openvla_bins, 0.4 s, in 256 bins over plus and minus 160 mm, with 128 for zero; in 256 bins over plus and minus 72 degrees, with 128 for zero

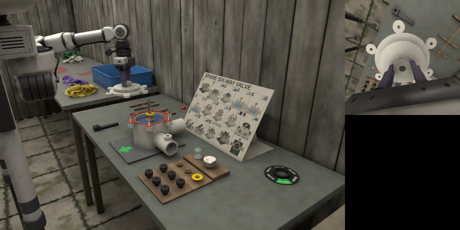R -210 -147 1192, 3 93 36, 24 -36 90, 43. Base. Camera 1310, -3 -93 -37

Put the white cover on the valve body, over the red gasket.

149 142 95 128 135 131 69 128 128 128
